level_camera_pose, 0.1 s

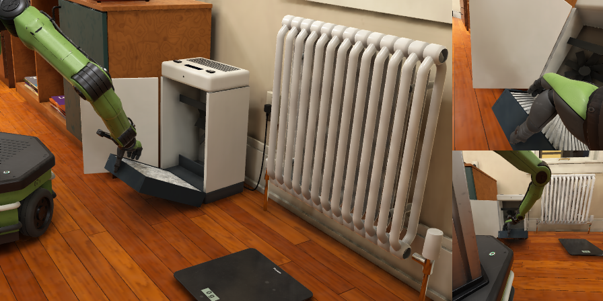R -339 766 1863, -22 94 25, 30 -17 94, 91, tips 19 -8 124, 21 98 125, 4 98 125, -12 99 122. Camera 940, 2 35 93, 100 -4 0
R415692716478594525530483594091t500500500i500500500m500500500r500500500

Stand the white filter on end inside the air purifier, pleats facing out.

R418686719484598512528493596077t486520501i500501500
